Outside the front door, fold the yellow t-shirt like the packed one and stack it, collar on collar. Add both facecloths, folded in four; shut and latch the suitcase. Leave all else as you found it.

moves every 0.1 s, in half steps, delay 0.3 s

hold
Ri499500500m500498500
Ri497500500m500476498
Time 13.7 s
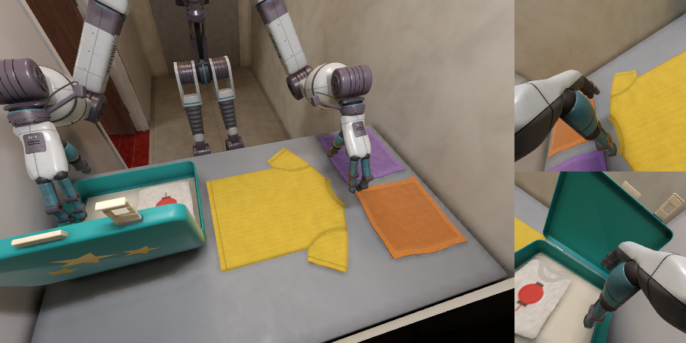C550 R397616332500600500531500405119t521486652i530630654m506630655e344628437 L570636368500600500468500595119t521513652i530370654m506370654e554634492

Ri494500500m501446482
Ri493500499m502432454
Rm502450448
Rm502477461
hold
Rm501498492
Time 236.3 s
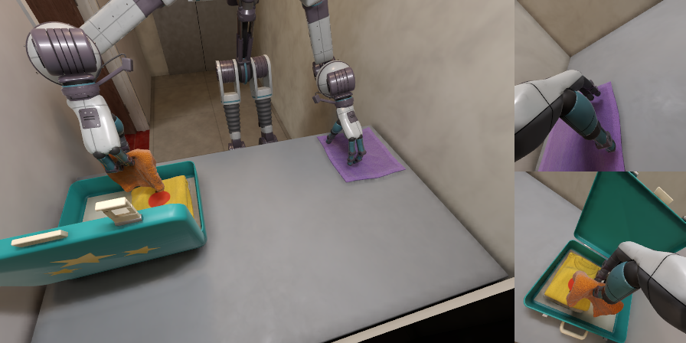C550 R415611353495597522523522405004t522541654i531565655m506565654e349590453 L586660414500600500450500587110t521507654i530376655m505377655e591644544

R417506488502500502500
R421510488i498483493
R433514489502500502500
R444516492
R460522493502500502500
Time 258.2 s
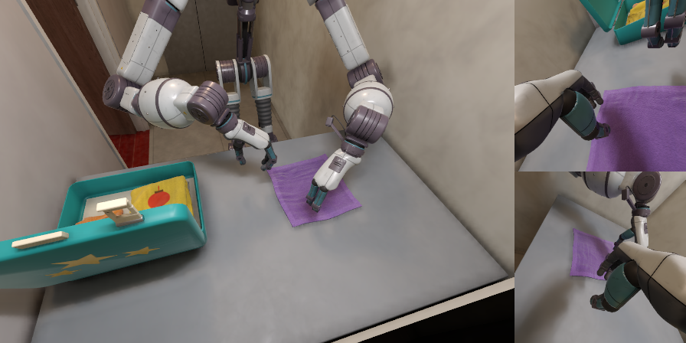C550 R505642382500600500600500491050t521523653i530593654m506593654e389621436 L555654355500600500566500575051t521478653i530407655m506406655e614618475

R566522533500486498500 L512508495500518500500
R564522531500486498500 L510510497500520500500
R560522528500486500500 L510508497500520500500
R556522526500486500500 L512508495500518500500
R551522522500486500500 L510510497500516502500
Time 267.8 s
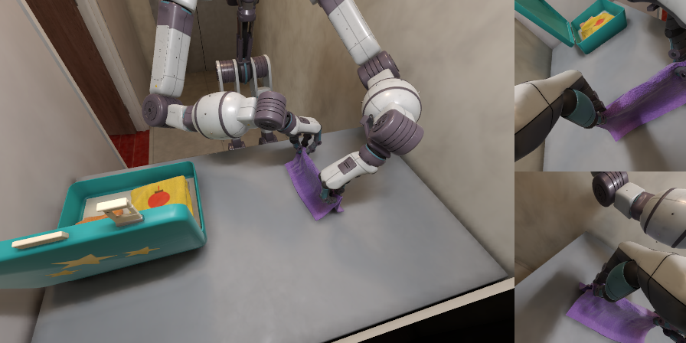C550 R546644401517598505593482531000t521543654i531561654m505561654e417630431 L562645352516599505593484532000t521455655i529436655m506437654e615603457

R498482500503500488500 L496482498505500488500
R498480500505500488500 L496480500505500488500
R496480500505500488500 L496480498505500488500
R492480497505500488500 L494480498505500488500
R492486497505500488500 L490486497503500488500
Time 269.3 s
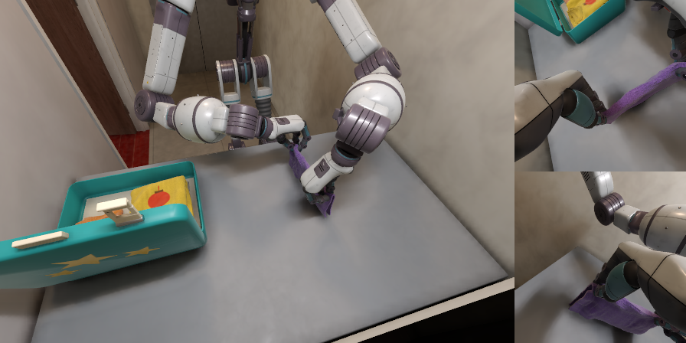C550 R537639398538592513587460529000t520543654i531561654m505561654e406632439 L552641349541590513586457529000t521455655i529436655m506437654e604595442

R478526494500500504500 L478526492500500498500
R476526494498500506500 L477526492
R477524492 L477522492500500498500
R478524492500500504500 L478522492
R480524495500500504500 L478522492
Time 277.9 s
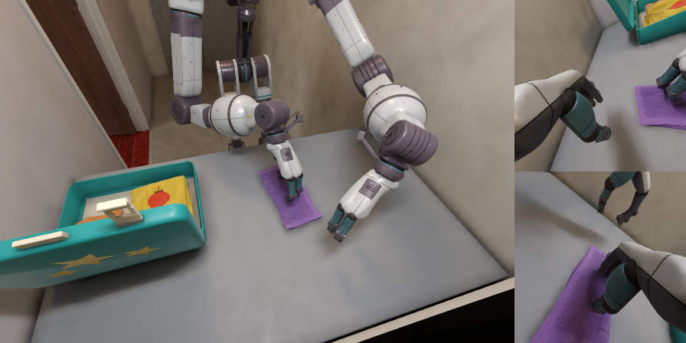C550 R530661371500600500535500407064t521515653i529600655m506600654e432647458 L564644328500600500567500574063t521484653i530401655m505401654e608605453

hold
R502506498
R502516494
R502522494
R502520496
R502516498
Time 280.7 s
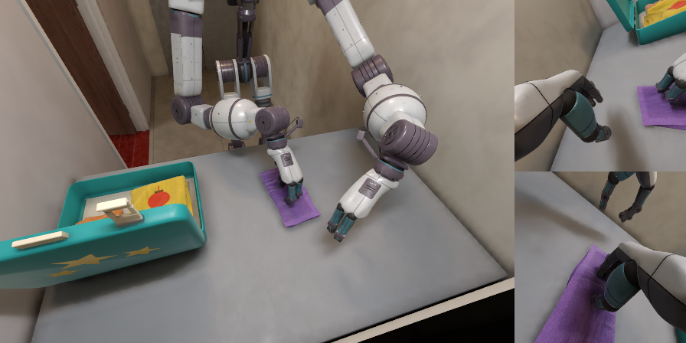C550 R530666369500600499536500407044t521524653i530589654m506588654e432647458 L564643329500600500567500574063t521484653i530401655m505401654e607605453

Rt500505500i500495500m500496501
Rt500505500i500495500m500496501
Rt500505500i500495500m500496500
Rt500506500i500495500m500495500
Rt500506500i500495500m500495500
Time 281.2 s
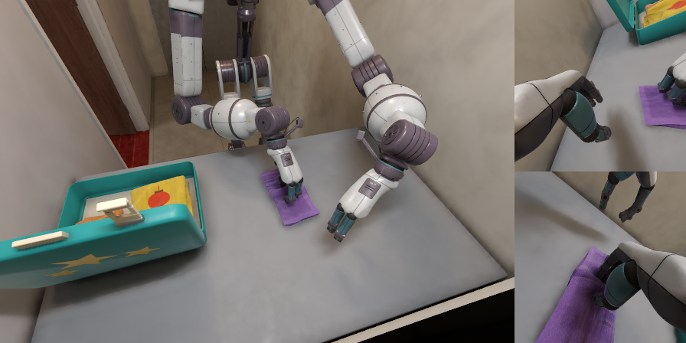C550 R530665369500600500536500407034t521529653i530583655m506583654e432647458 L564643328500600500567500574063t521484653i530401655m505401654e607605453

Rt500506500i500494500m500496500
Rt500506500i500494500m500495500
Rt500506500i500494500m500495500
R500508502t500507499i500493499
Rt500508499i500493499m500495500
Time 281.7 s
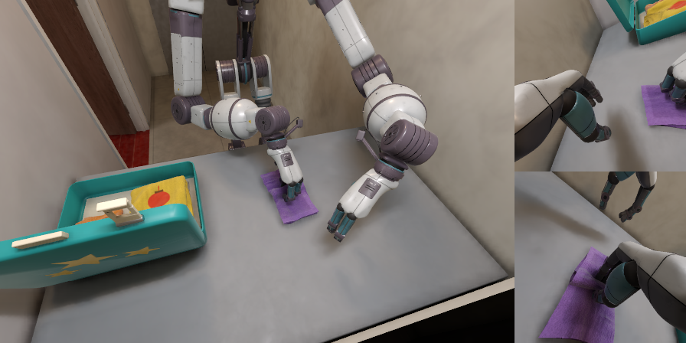C550 R530665369500600500536500407022t521534654i530577655m506576654e432647458 L564643328500600500567500574063t521484653i530401655m505401654e607605453

Rt500508499i500493499m500495500
Rt501502500i500494500m500495500
Ri500499500m500494500
Rm500494499
Rm500494499
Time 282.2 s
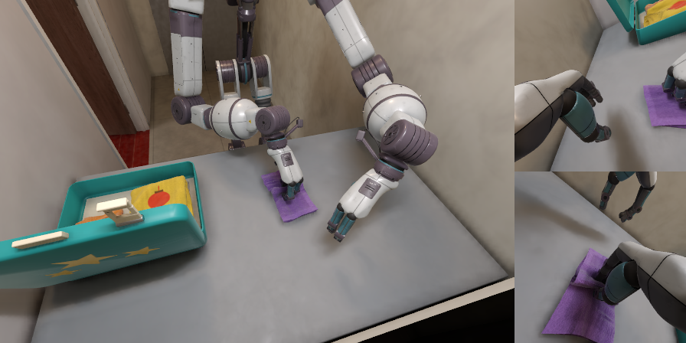C550 R531665369500600500536500407010t521539654i530570655m506570655e432647458 L564643328500600500567500574063t521484653i530401655m505401654e608605453

R498510502t501507499i500495499m500499499
Rt501511497i500493498m500498498
Rt501513496i500491497m501498498
R500510502500500500500t501513497m501497499
hold
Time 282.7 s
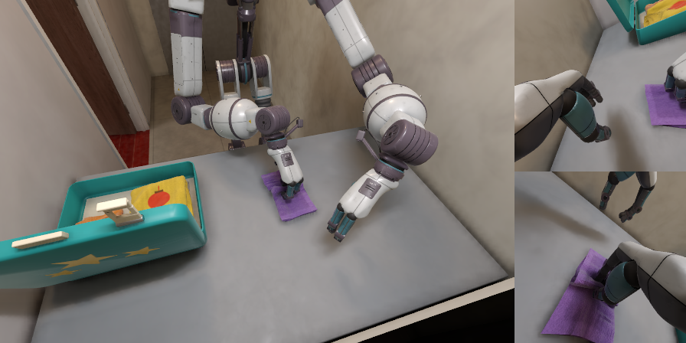C550 R531665369500600500536500407009t521538654i530569655m505566655e432647458 L564643328500600500567500574063t521484653i530401655m505401654e608605453

R500508502m500497499
hold
hold
hold
hold
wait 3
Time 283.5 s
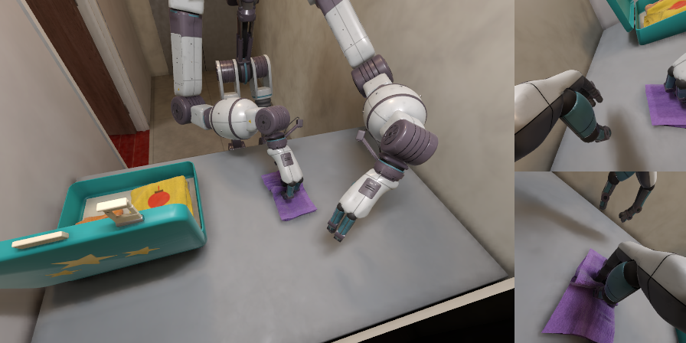C550 R530665369500600499536500407007t521540654i530567655m506567654e432647458 L564643328500600500567500574063t521484653i530401655m505401654e608605453

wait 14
R500502500t502518494i500489496m500495498
Rt503526491i499484494m500492497
R500502500t503528490i499482493m501492496
R500496502m501492496
R500488502t503528490
R500482500
R500476500m500492496
R500474500i499483493
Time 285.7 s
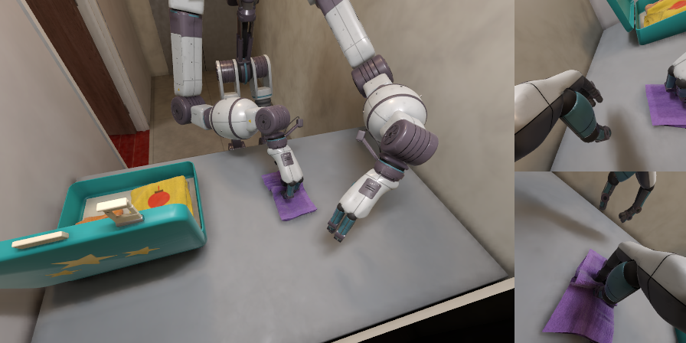C550 R530664370500600500536500407004t521541654i530566655m506566654e433647458 L564643328500600500567500574063t521484653i530401655m505401654e608605453

R500472500
R500468500
R500468500i498483493
R500472500
R500482500m501492496
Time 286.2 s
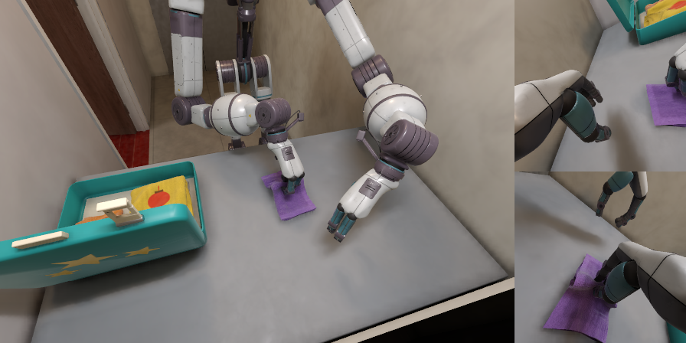C550 R531657369500600499536500407003t521542654i531565655m506565654e434646456 L564643328500600500567500574063t521484653i530401655m505401654e608605453

hold
hold
hold
hold
R498484500502500500500
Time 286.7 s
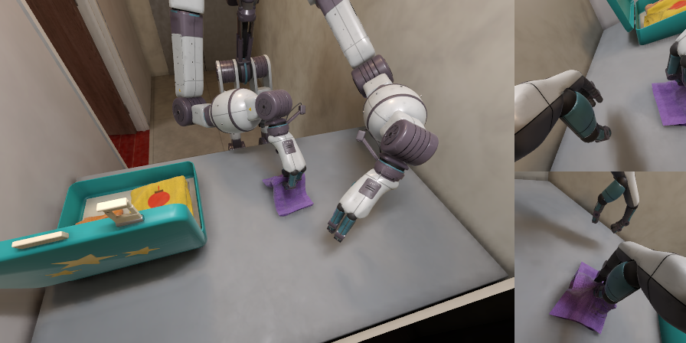C550 R530652370500600500536500407003t521542654i529565655m506565654e435646454 L564643328500600500567500574063t521484653i530401655m505401654e608605453

R498466500504500500500
R496454500504502502500
R492450499504502502500
R490446499504502502500
R486446499506500502500e511486465
R482446499508500503500e509484465
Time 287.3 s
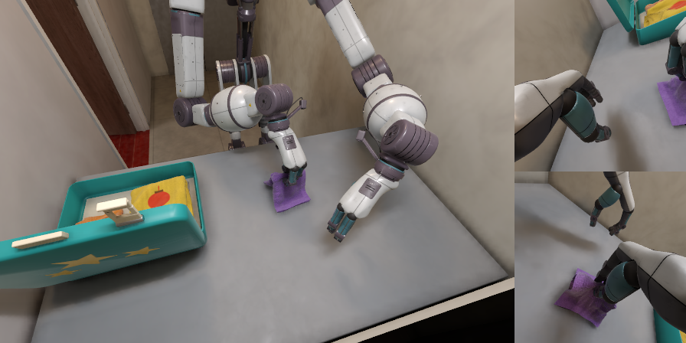C550 R530645370499600502535502406003t521542654i529565655m506565654e438644450 L564643328500600500567500574063t521484653i530401655m505401654e608605453

R474444496508502503500e508484467
R464444493508504503500e502484468
R452446492508502503500e492484467
R441448490508502503500
R433452489508502503500
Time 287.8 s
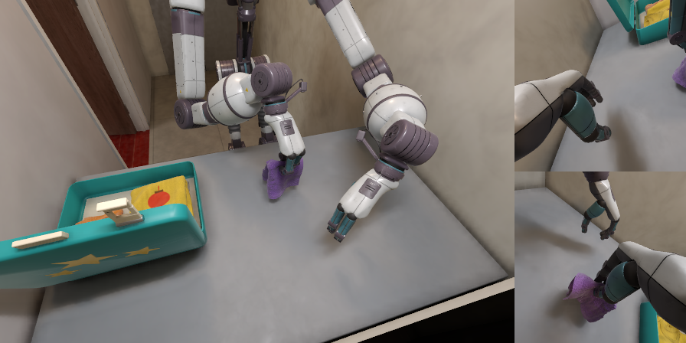C550 R524630369498600507534507406002t521542654i529565655m506565654e440640441 L564643328500600500567500574063t521484653i530401655m505401654e607605453

R429458489508502505500
R429464489506502504500
R433472489506502502500e450478474
R436478491506502502500e426470470
R436482491506502502500e424468476
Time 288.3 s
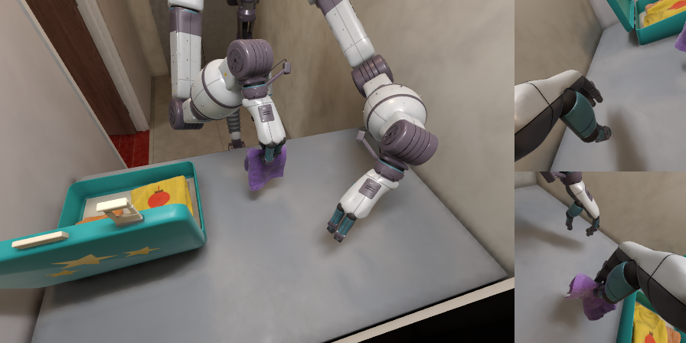C550 R507617367496599513532514406002t521542654i529565655m506565654e433636435 L564643328500600500567500574063t521484653i530401655m505401654e607605453

R440486494e431472487
R444490494504502500500e430474491
R448492496e426470491
R454494495502502502500e426464491
R462498495e432466493
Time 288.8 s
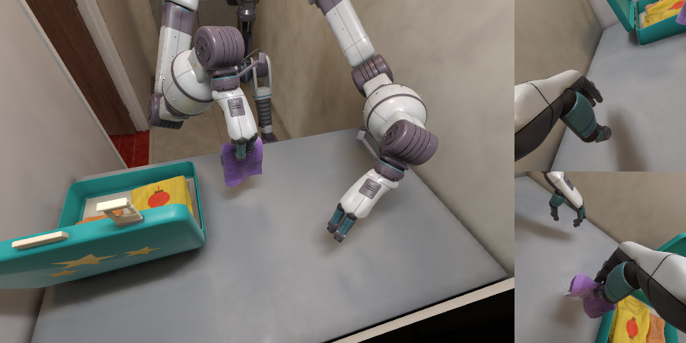C550 R490612365495598517530518406002t521542654i529565655m506565654e414629430 L564643328500600500567500574063t521484653i530401655m505401654e607605453

R478498496502500500500e458478497
R492500499
hold
hold
hold
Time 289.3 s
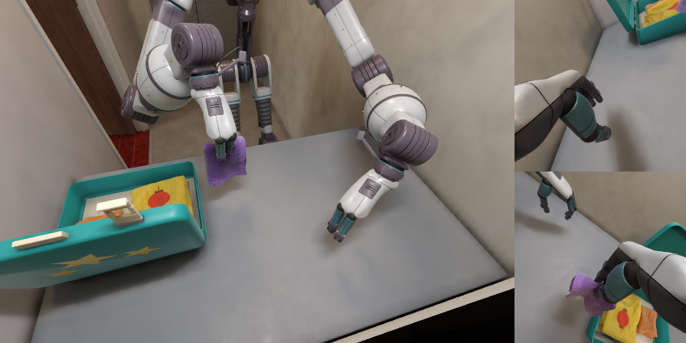C550 R481611364494598518529519406002t521542654i529565655m506565654e401622428 L564644328500600500567500574063t521484653i530401655m505401654e607605453

R500500500
hold
hold
hold
hold
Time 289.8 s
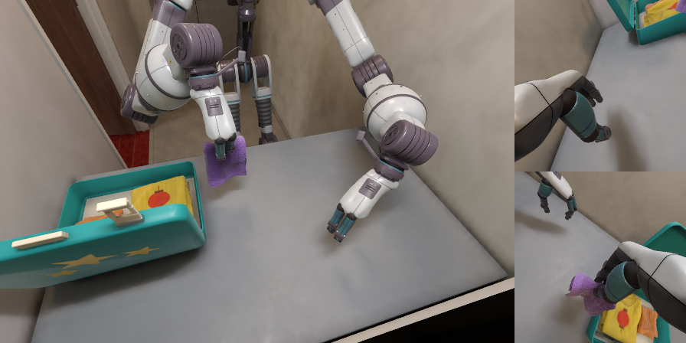C550 R481611364494598518529519406002t521542654i529565655m506565654e401622429 L564643328500600500567500574063t521484653i530401655m505401654e607605453

hold
hold
hold
hold
hold
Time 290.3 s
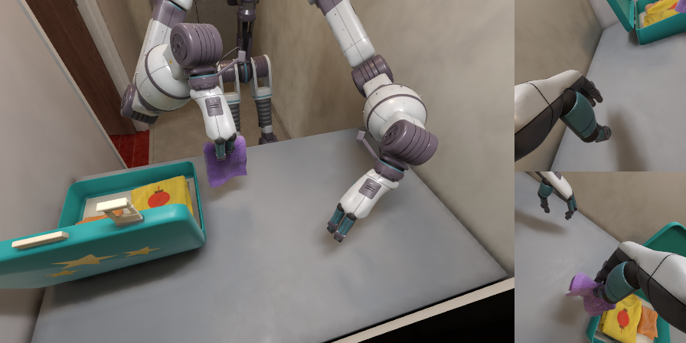C550 R481611364494598518529519406002t521542654i529565655m506565654e401622429 L564643328500600500567500574063t521484653i530401655m505401654e607605453

hold
R486500497e470484498
R470498494500502500500e442466498
R456496493e428456501
R454498493e425452505
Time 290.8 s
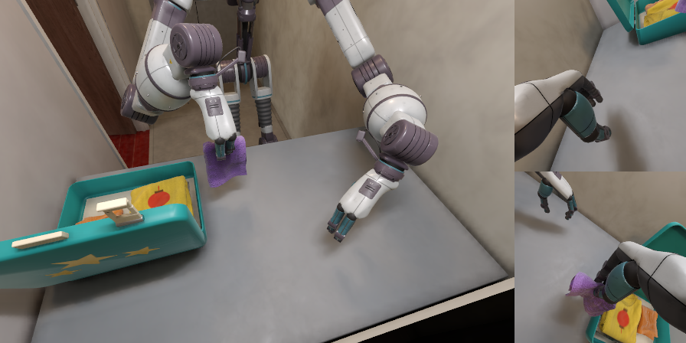C550 R481611364494598518529519406002t521542654i529565655m506565654e401622429 L564643328500600500567500574063t521484653i530401655m505401654e607605453

R450500492t504528490e421448508
R446498492502502500500e423446512
R443498490e436458519
R441498490i499483493m500492497
R437500489
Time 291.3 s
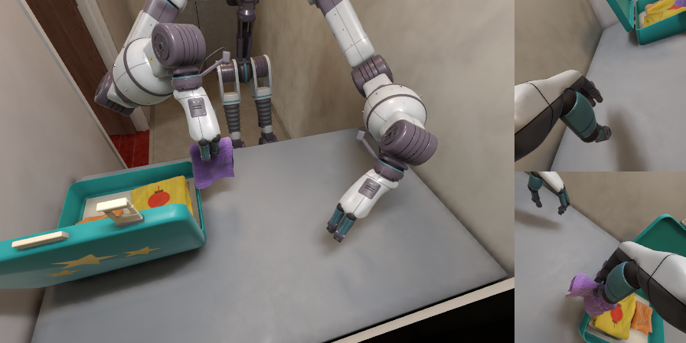C550 R471611363494598518528519406002t521542654i529565655m506565654e383611429 L564643328500600500567500574063t521484653i530401655m505401654e608605453

R433498489502502500500
R431498487i501482493m501492496
R429500487t505528490
R425500488
R423498488t504529490
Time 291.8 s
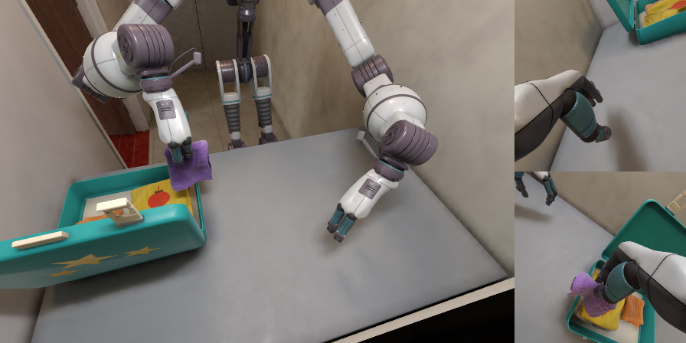C550 R454610360494598520527520406002t520542654i527565655m505564654e368602436 L564643328500600500567500574063t521484653i530401655m505401654e608605453

R421500488502502500500m501492496
R421502488
R421502488i500482492m501491496e471484536
R421500488502500502500e476488532
R421500488i501481492
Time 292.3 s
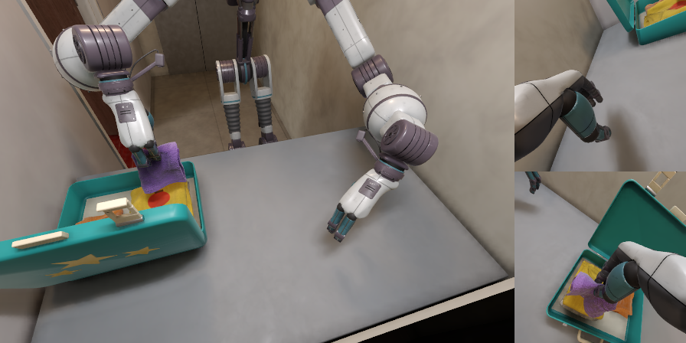C550 R434610357495598520526521406001t520543654i528565655m505564654e356595446 L564643328500600500567500574063t521484653i530401655m505401654e608605453

R421500486
R421502486500502502500
R423504486
R421506486502500502500
R419510484
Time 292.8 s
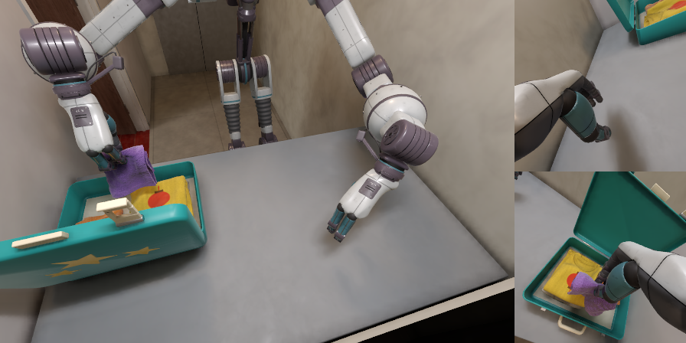C550 R412610353495598521526522406001t520543654i529565655m505564655e350592455 L564643328500600500567500574063t521484653i530401655m505401654e608605453

R425512484502500502500
R435518487
R451524490502500502500
R468532494
R482544497502500502500
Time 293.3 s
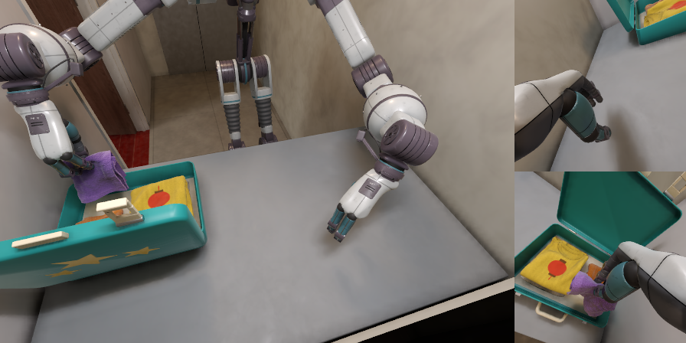C550 R389613349494597523526524406001t521543654i530564655m505564654e346590461 L564643328500600500567500574063t521484653i530401655m505401654e608605453

R488554499504500502500
R494554502506500502500
R496548504508500503500
R498540506508500503500
R499534508508500503500
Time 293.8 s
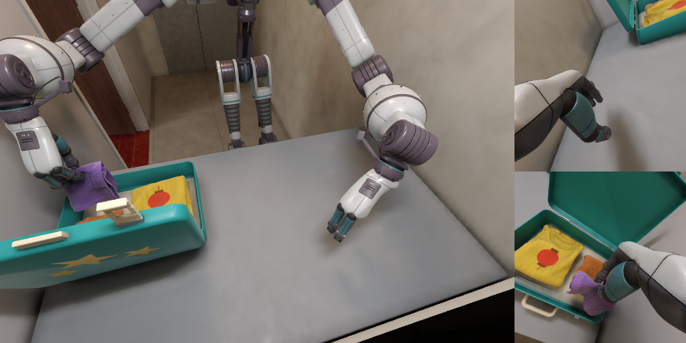C550 R383623348493597525525526407001t521543654i530564655m505564654e347592463 L564644328500600500567500574063t521484653i530401655m505401654e608605453

R500520506
hold
hold
R500500500
hold
